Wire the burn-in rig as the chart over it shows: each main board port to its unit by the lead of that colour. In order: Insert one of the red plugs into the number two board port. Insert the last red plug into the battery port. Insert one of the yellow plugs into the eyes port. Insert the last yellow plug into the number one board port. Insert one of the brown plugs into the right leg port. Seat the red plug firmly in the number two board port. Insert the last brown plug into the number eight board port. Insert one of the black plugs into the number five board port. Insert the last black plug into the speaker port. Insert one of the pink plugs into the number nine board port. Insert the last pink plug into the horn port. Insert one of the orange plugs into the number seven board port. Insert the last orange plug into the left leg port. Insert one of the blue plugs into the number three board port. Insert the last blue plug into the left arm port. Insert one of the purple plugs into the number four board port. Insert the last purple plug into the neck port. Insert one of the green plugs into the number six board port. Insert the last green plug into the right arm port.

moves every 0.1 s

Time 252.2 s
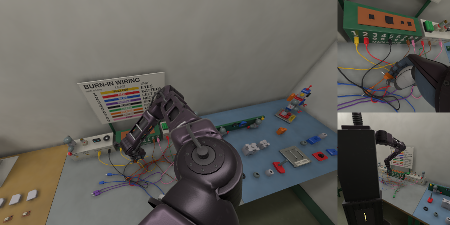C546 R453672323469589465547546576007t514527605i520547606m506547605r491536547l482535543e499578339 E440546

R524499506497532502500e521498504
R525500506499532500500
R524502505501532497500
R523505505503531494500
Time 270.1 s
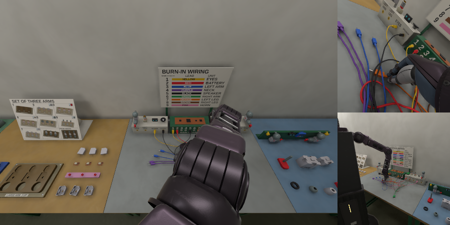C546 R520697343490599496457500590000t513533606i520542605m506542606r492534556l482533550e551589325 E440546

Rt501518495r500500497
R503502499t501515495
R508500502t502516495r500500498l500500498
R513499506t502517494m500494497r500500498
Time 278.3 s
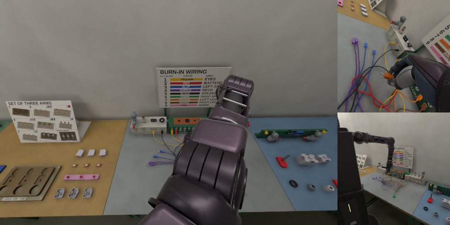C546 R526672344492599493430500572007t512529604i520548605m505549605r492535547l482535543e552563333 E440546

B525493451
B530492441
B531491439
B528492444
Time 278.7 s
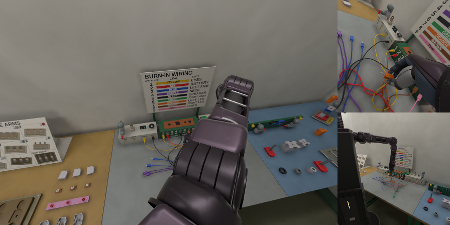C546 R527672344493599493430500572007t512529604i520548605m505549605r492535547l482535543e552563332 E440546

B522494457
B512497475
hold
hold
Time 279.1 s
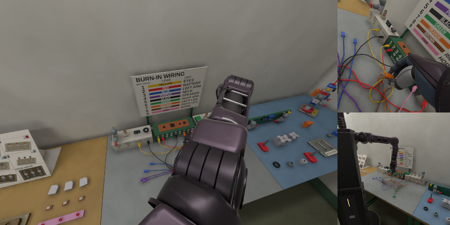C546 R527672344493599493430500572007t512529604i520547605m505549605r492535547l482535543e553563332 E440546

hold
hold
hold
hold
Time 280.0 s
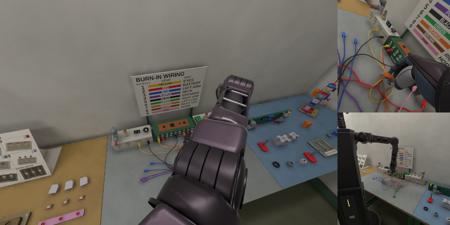C546 R527672344492599493430500572007t512529604i520547605m505549605r492535547l482535543e553563332 E440546

R493499498497492500500
R487499497494483501500
R483499497492477500500
R482500496491476500500t504514495i498492497m500494497r499501500
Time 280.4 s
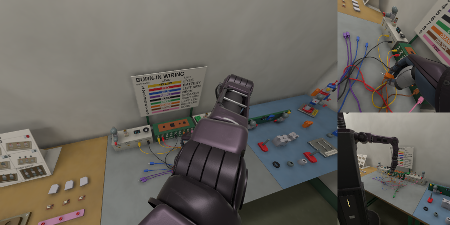C546 R522672343494598483416504554007t512529604i520548605m505549605r492535547l482535543e552563333 E440546

R482500496491476499500t504516494i498490496m500493496
R483500496492477498500t504517494
R483499496493478497500i497490496
R482499495494477496500t503515495m500495498
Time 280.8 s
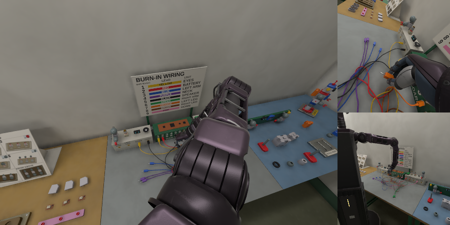C546 R516672341503596473404511526006t513529604i520548605m505548604r491536547l482535543e551565333 E440546

R481500495494475495500t503512496i498492497m500496498
R480500494493473494500e485515505
R478500493494470493500t503514495i498491497
R475500493495468492500t503516495m500495498
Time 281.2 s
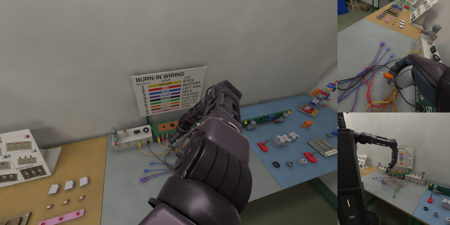C546 R508672339521593470403518487006t513529604i521548606m505548604r491536547l482535543e546570335 E440546

R475501492497466491500t503517494i497489496m500494497
R474500492498466491500
R474500491500466491500
R474500491502466492500t502516494
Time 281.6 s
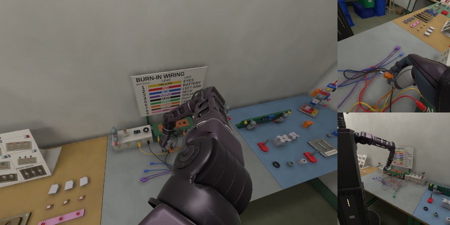C546 R499673337543588483421528446006t513530604i520548606m505549604r491536547l482535543e536578337 E440546

R475500491504465493500
R475499490505465494500
R475499489506465495500
R475500489506465496500
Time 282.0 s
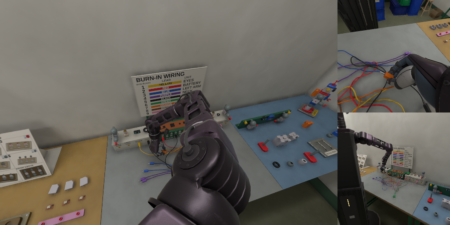C546 R491672335552585508451537421006t513530604i520548606m505549604r491536547l482535543e524582338 E440546

R476500489507464498500
R477500489507464499500t502514495i498490496m500495498
R478500489508464500500t502512496i498491496
R478500489507464501500t502511496m500496498
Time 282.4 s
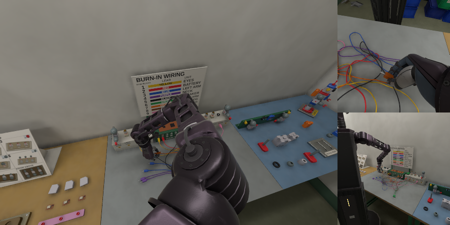C546 R482673332542582539494546411006t513529604i521548606m506549604r491536547l482535543e513586337 E440546

R478500490507464503500i498492497e478499499
R479500490506463505500e478496500
R479500491506463506500t502513496i498492497e482495500
R479501491505463507500t502512496
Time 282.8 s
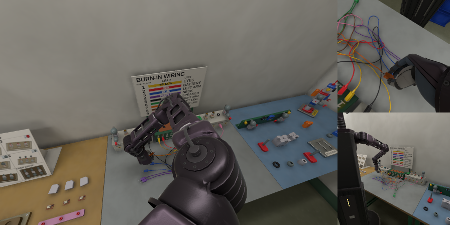C546 R471673330507578562537555425007t512529604i521548605m506549604r491536547l482535543e505585337 E440546

R479502492503463508500
R479503492502462509500
R478505493500461510500
R476506493499460510500
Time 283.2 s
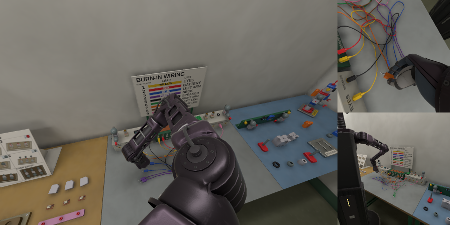C546 R461675327466576556562563453007t512529604i520548605m506549604r491536547l482535543e503585337 E440546

R475508494496459510500
R473509495494459510500
R471512497492458510500t503512496m499495498
R470515498491458509500t503514495i498491496m499494497
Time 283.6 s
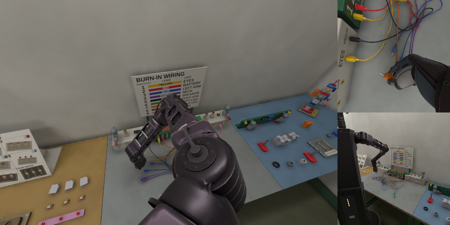C546 R451678325437573527571568481007t512529604i520548605m506549604r491536547l482535543e503585337 E440546

R471518502490463507500t504516494i497490496m499493497
R474518507491470506500t504517494e477499496
R482511508495482504500m500493497
R492504504
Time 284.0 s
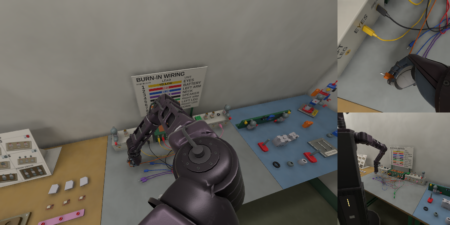C546 R441684326427568490568573503006t512530604i519548605m505549604r491536547l482535543e497585335 E440546

Rt504514495i499491497m500494498
R501500498500500500500t503511496i499492497m500495498
hold
hold
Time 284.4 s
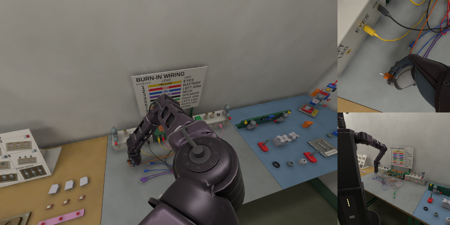C546 R441684326427568489568573503007t512529604i520547605m506549604r491536547l482535543e496585335 E440546

hold
hold
hold
R497499512498502500500
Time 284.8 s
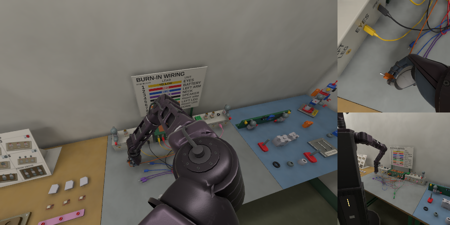C546 R441685326427568489568573503007t512529604i520547605m506549604r491536547l482535543e496585335 E440546

R493499525497504499500
R491499534496505499500
R491500532496504499500
R493500528496504499500
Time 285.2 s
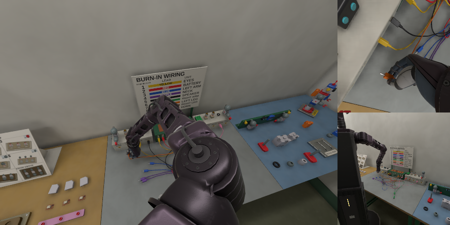C546 R438685339428568490569572495007t512529604i520547605m506549604r491536547l482535543e495586334 E440546

R495500520497503499500t503514495i498492497
R497499511t503512496
hold
hold
hold
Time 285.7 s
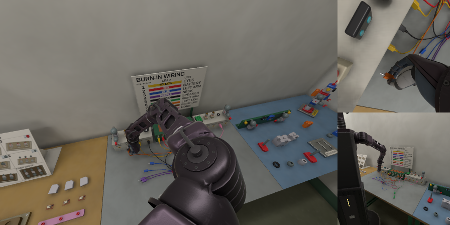C546 R437684343428568490569572492007t512529604i520548605m506549604r491536547l482535543e494588333 E440546

hold
hold
R501500499
hold
hold
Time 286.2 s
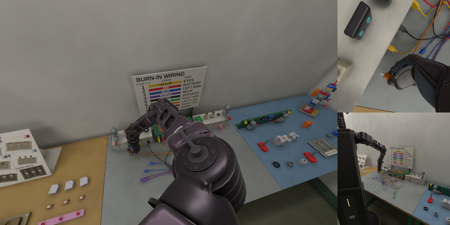C546 R437685343428568490569572492007t512529604i520548605m506549604r491536547l482535543e494588333 E440546

hold
R499503502
R498507505500499500500
R498508505
R499507504501499500500
